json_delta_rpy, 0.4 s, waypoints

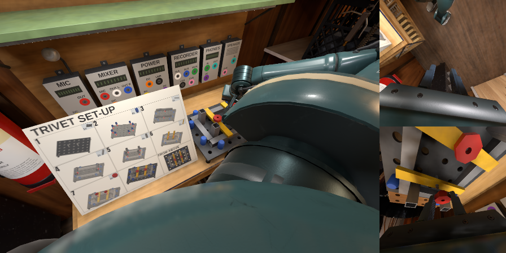R 266 -570 126, 16 -45 -88, 93 36 -1, 35. L 271 309 217, 1 -1 -100, -45 89 -1, 36. Base. Head -49 48. Camera 81 -59 550, 44 -50 -74, -75 -66 0

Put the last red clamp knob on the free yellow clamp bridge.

{"right": {"position": {"x": -11.9, "y": 1.6, "z": -5.2}, "rotation": {"roll": 0.1, "pitch": -0.4, "yaw": -1.5}, "grip": 0.00}, "left": {"position": {"x": -0.1, "y": 0.0, "z": 0.2}}}
